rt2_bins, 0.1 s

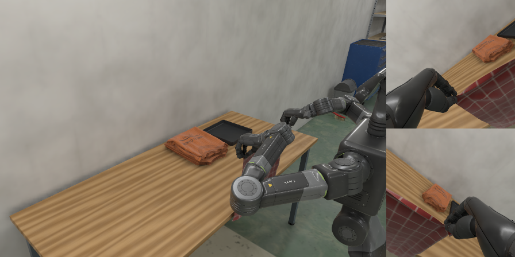R 407 -178 349, 30 0 -95, 95 0 30, 0, tips 14 41 124, 21 50 125, 4 48 126, -13 47 121, -28 49 109. L 409 178 347, 30 0 -95, -95 1 -30, 0, tips 15 -37 125, 21 -51 126, 5 -48 125, -13 -47 121, -28 -49 110. Base. Camera -156 1150 992, 60 -68 -43, -75 -67 2

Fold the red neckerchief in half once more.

0 131 128 119 128 130 128 255 128 128 128 128 128 128 128 128 128 128 128 128 128 128 128 131 128 119 128 130 129 255 128 128 128 128 128 128 128 128 128 128 128 128 128 128 128 128 128 128
